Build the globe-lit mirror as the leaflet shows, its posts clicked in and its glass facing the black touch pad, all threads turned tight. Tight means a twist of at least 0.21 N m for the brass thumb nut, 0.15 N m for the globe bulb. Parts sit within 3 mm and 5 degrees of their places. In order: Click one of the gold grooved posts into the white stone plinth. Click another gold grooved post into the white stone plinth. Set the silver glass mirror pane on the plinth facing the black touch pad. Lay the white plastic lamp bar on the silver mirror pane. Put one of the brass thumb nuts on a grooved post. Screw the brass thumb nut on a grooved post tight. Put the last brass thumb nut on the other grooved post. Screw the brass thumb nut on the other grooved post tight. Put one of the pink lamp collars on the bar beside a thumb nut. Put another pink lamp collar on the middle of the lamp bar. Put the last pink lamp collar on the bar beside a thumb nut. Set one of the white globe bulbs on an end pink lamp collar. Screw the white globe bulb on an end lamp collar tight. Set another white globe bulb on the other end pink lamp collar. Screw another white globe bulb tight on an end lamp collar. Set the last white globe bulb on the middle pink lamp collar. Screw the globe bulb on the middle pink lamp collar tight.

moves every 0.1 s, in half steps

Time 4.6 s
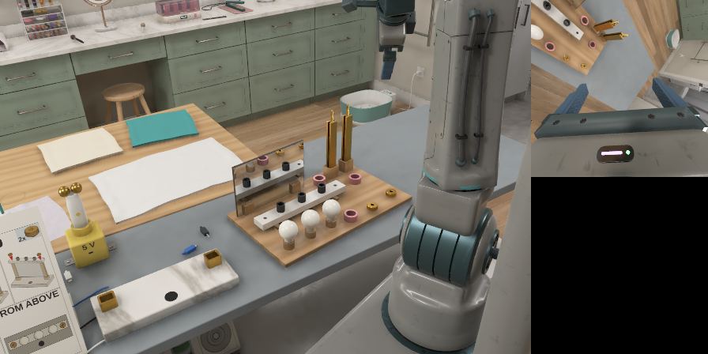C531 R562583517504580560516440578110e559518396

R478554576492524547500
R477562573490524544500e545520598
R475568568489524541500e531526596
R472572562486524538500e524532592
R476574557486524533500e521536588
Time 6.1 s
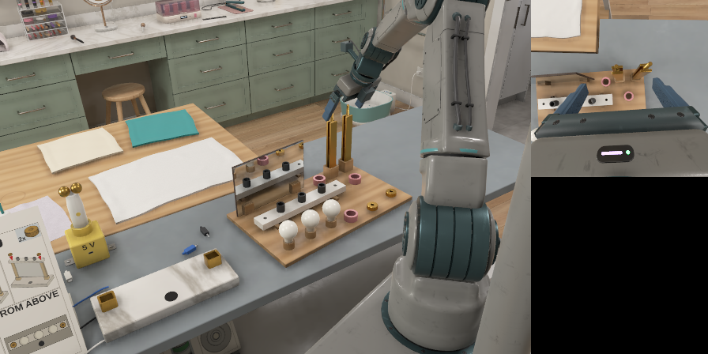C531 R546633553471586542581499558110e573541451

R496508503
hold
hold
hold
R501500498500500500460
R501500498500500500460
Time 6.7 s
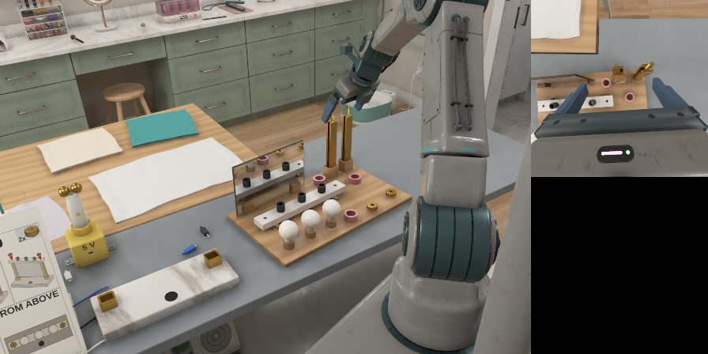C531 R545634553471586542582500558101e573542451

R500500500500500500460
R500500500500500500475
hold
hold
R495508506
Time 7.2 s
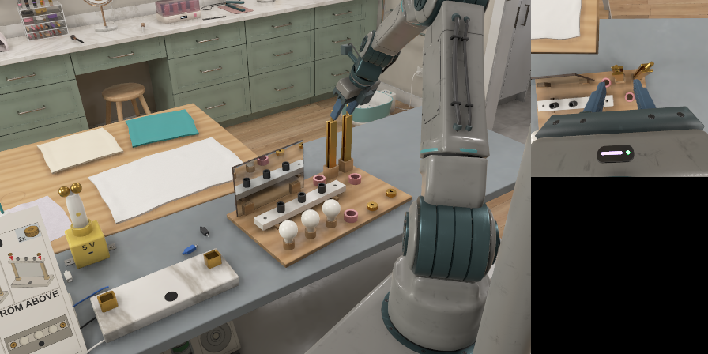C531 R545634553471586542582500558046e573542451

R486526515
R480542523498498499500
R478548527
R479550525
R480548523
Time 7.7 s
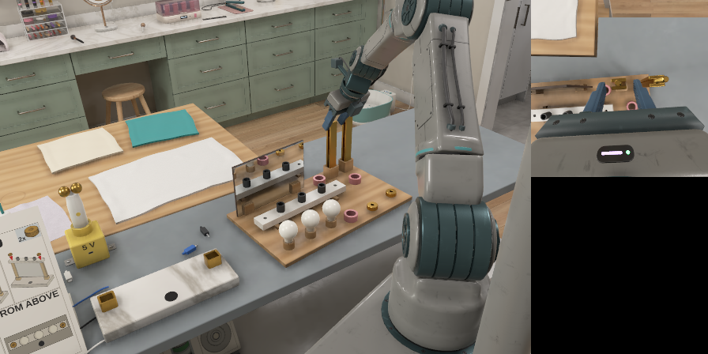C531 R540646559470586541581500558046e570549459

R483542521
R487536518
R492526512
R497512505
hold
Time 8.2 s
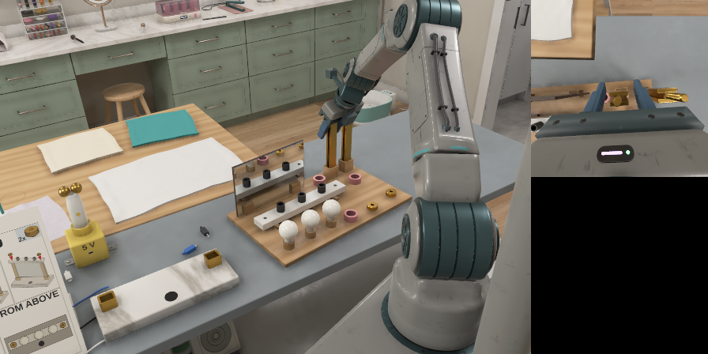C531 R537653563471586541581500558046e569556465

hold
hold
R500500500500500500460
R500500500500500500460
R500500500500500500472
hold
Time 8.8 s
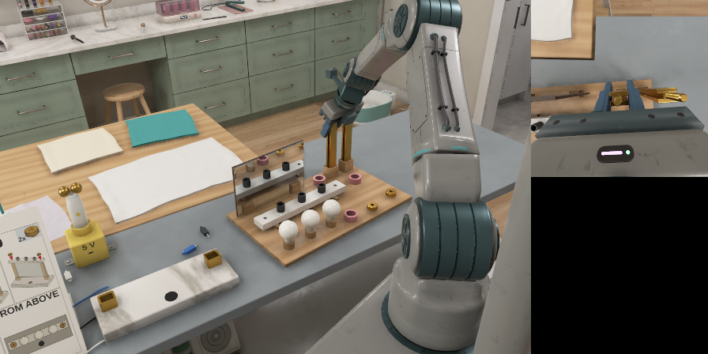C531 R537652563471586541581500558023e569556465

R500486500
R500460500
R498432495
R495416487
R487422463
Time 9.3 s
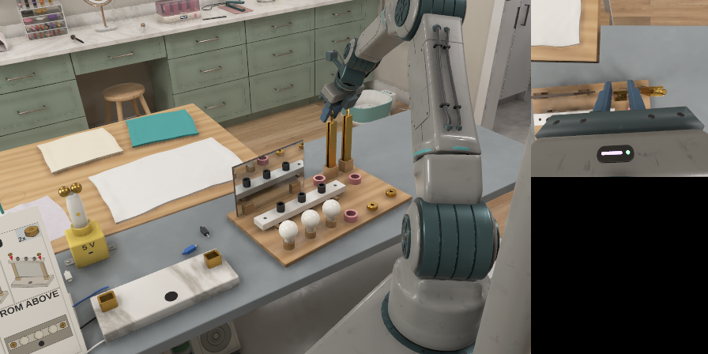C531 R537638561471586541581500558017e568550460

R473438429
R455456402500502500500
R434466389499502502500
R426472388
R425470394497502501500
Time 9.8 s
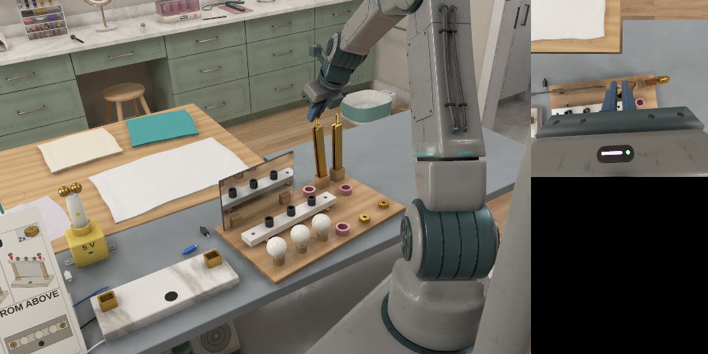C531 R522628535471586543582499557000e561533441

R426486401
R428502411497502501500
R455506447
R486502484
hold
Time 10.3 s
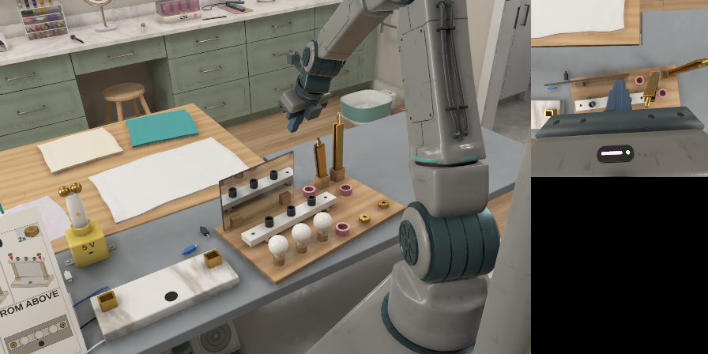C531 R510628521471586542583500556000e554527429

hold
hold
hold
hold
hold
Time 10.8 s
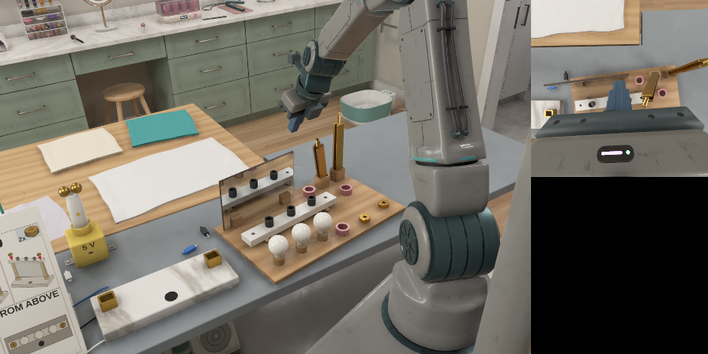C531 R510628521471586542583501556000e554527429

hold
hold
hold
R522494486516498495516
R545490473532494489538
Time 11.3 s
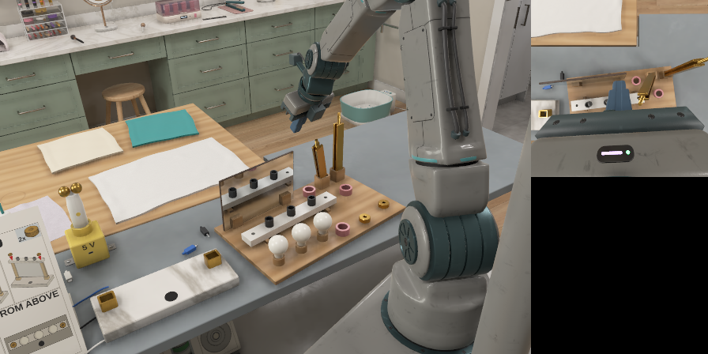C531 R513627519473584548582494557012e555526427

R563486462543492485500
R567492464546492483518
R556516476546492483500
R540536491541492485500
R525546503530494488500
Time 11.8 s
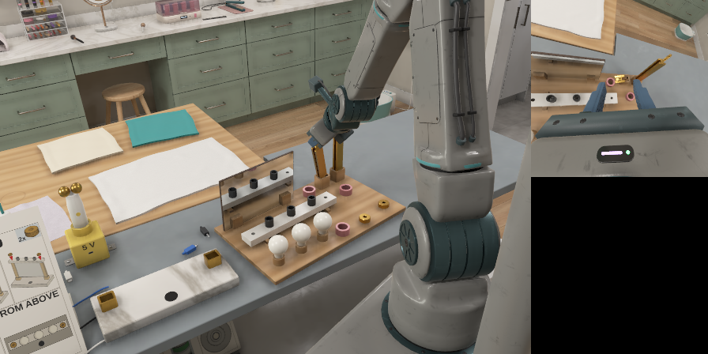C531 R527631513480563575575460553045e556522419

R513540509521496493500
R504524504
hold
R500500500
hold
hold
